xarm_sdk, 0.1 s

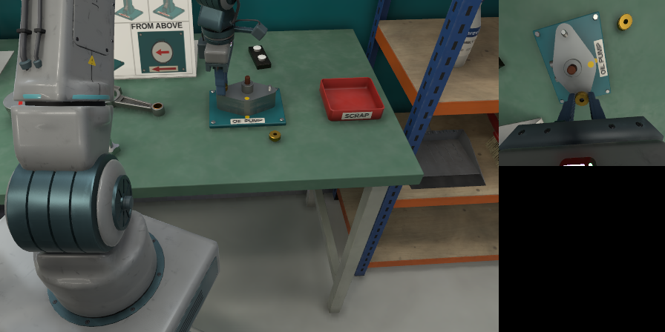R 564 54 71, 1 0 -100, -95 -30 0, 25. Base. Camera -134 -303 625, 64 26 -73, 38 -92 0
arm.set_servo_cartesian([563.5, 53.9, 71.5, -179.7, -0.1, -72.4])
arm.set_gripper_position(192)
base.move(0.0, 0.0, 0.0)

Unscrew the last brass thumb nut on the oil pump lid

arm.set_servo_cartesian([563.7, 53.0, 71.3, -179.7, -0.1, -43.9])
arm.set_gripper_position(0)
